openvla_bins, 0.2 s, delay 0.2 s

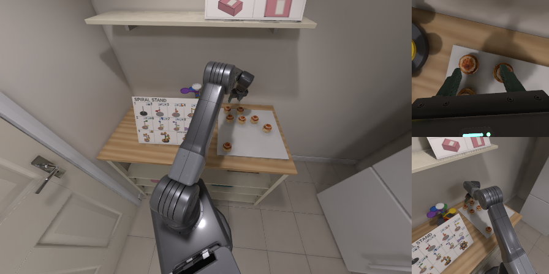R 210 -272 1010, -10 27 96, 97 -18 15, 70. Base. Head -24 50. Camera 1578, 0 -64 -77

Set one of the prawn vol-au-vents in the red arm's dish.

143 138 139 132 130 132 162 128 128 128 128 128
